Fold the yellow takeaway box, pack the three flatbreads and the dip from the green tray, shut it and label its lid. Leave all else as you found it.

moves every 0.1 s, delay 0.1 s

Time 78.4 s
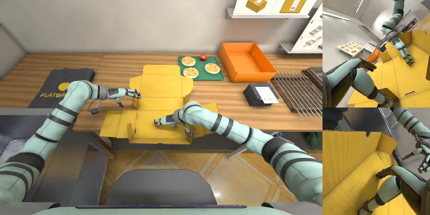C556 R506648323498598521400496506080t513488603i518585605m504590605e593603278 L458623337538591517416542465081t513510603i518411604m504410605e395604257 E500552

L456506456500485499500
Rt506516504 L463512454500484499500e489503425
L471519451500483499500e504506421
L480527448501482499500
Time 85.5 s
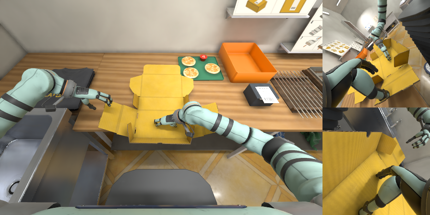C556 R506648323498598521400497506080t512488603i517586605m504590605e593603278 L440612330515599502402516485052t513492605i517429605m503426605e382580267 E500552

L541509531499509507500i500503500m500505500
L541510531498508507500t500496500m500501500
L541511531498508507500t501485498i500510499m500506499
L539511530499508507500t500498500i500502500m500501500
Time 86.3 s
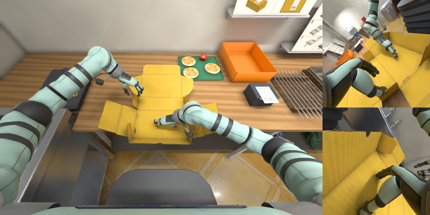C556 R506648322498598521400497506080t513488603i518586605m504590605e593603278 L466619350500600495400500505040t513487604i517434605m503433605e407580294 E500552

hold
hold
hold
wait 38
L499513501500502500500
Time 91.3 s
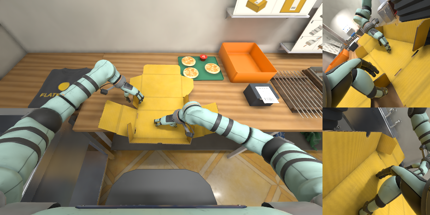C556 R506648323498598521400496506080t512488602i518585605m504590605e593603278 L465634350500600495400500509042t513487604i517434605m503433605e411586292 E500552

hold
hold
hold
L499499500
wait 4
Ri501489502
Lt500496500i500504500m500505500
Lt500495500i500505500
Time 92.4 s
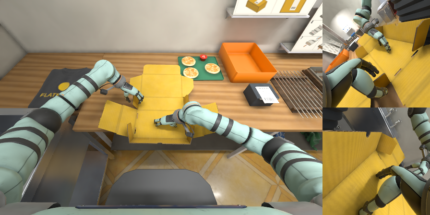C556 R506648323498598521400496506080t512488602i518585605m504590605e593603278 L464634350500600495400500509041t513487604i517434605m503433605e411586292 E500552

Lm500505500
Lt500496500i500505500m500505500
Lt500496500i500505500m500505500
Lt500496500i500505500m500505500
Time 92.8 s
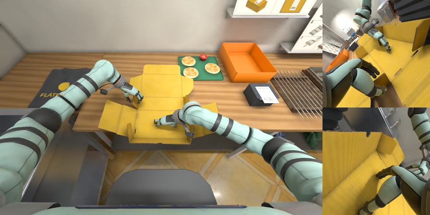C556 R506648323498598521400496506080t512488602i517585605m504590605e593603278 L464634350500600495400500509030t513482604i517440605m503440605e411586292 E500552

Lt500496500i500505500m500505500
Lt500496500i500505500m500505500
Lt500496500i501505500m500505500
Lt500495500i501506500m500505500
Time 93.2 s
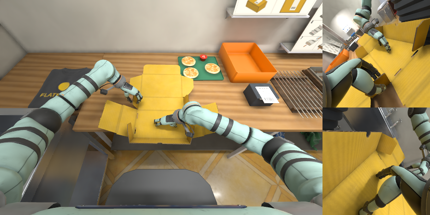C556 R506648323498598521400496506080t512488602i517585605m504590605e593603278 L464634350500600495400500509020t513478605i517446605m503446605e411586292 E500552

Li500506500m500505500
Lt500495500i500506500m500505500
Ri502488502 Lt500495500i500506500m500506500
Lt500495500i500506500m500506500
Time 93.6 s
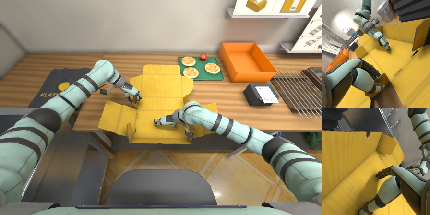C556 R506648323498598521400496506080t512488602i517585605m504590605e593603278 L464634350500600495400500509009t513473605i518452606m503452606e411586292 E500552

Lt500495500i500506500m500506500
Lt500495500
Lt500497499i500504499m500502499
Lt501486494i499508496m501504497
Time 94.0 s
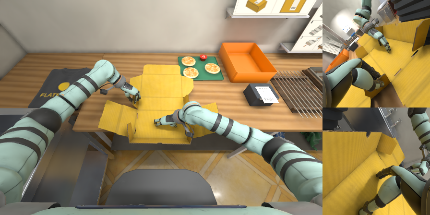C556 R506648323498598521400496506080t512488602i517585605m504590605e593603278 L464634350500600495400500509001t513470605i518457606m503457606e411586292 E500552

Lt502476489i498514493m501507495
Lt503473486i498517491m501508495
Lt503475488
Lt503475488
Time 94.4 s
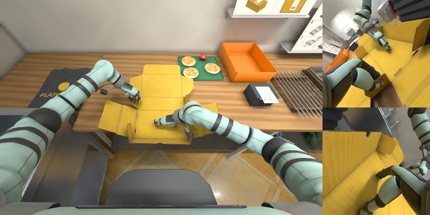C556 R506648323498598521400496506080t512488602i518585605m504590605e593603278 L465634350500600495400500509000t513468604i518458605m504458605e411586292 E500552

Li498518491
hold
L500499499
L500499493503499500500
L500500485507499500500
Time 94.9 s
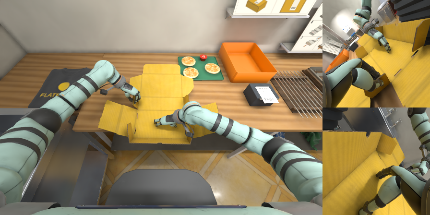C556 R506648322498598521400496506080t512488602i518585605m504590605e593603278 L464634349500600497400500508000t513468604i518458605m504458604e409587290 E500552

L500502481508500499500
L499505480508500499500
L500508481508500499500
L500510481508500499500
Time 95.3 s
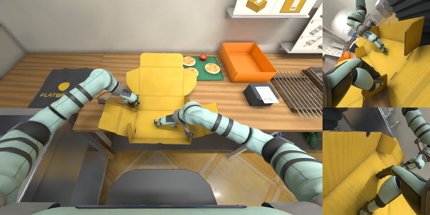C556 R506648323498598521400496506080t512488602i518585605m504590605e593603278 L465635341501599511400500508000t513468604i518459605m504458604e402592281 E500552

L500512482508500500500i498516492m500507497
L500514484507500500500
L500516486507500499500
L500517487507500499500t505474487
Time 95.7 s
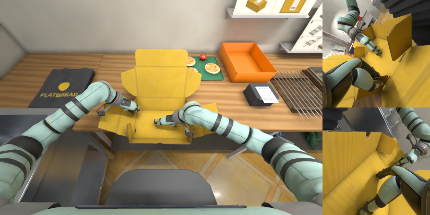C556 R506648323498598521400496506080t512488602i518585605m504590605e593603278 L465640335502597524400500508000t512468604i517459605m505458604e398597272 E500552

L500512492505500500500
Rt505514503 L500506497501500500500
hold
Lt507475488
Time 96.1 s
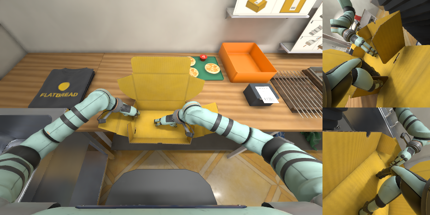C556 R506648323498598521400496506080t512488602i518586605m504590605e593603278 L465642333502596528400500508000t511468604i517459605m505457604e397599268 E500552

hold
hold
hold
hold
hold
Lt507474487
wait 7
Lt508474487
hold
hold
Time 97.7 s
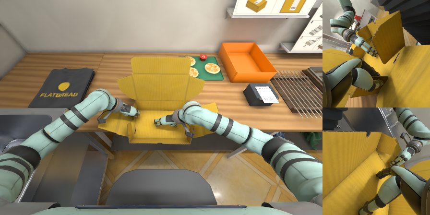C556 R506648323498598521400497506080t512488603i518586605m504590605e593603278 L465642333502596528400500508000t512468604i517459605m505457604e397599268 E500552

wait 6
Lt509474486
Ri502488503
hold
hold
R504495499499499501500t502515503i501490502m500495500
R507478497497499501500t501512502i500494500e509491503
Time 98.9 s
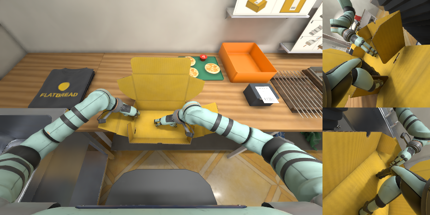C556 R506648322498598521400497506080t512490603i518585606m504590605e594602279 L465643333502596528400500508000t513468604i517458605m505457604e397600268 E500552

R511461494495500500500m500495500
R517453489493500499500t498501499i499502498m500495500
R524456487491500499500t499503499i500498499m500495500
R531462488489501499500t499504500i500496500m500495500
